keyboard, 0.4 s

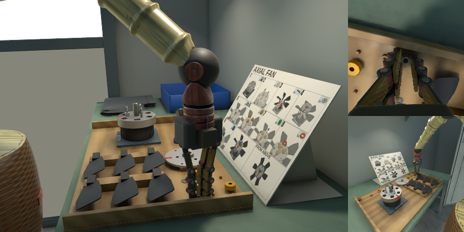R 44 353 598, -1 100 0, -90 -1 -44, 14. Base. Camera 387, -1 28 96, 100 3 0

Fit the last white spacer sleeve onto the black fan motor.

> a2 r28 w5 x3
